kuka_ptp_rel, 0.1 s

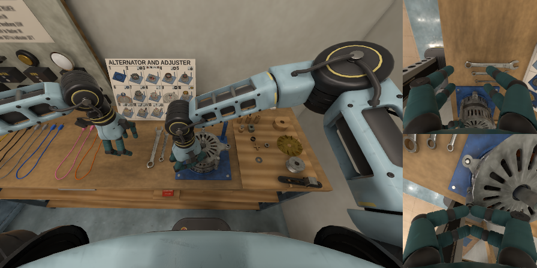R joints 104 6 -110 104 -76 71 -25, 331 44 110, -8 -4 -100, 46 -89 0, 1, tips 19 -8 108, 19 9 108, -19 7 108, -19 -6 108. L joints 108 72 -108 128 -86 86 54, 379 260 164, 1 0 -100, 100 0 1, 55, tips 19 35 132, 19 -36 131, -19 -35 131, -19 35 131. Torso joints 740. Base. Head 0 54. Camera 126 2 578, 58 0 -81, 0 -100 0

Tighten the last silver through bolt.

R: PTP_REL {A1 0.56, A2 -0.36, A3 -0.41, A4 -0.04, A5 0.63, A6 -1.37, A7 10.30}
R: GRIP(0.0)
R: SET_thumb({thumb_x 0.0, thumb_y 1.3, thumb_z -0.7})
R: SET_middle({middle_x 0.0, middle_y -1.1, middle_z -1.1})
R: SET_ring({ring_x 0.0, ring_y 1.1, ring_z -1.1})
L: PTP_REL {A1 0.04, A2 0.02, A3 0.03, A4 0.00, A5 0.05, A6 0.05, A7 -0.01}
L: GRIP(54.6)
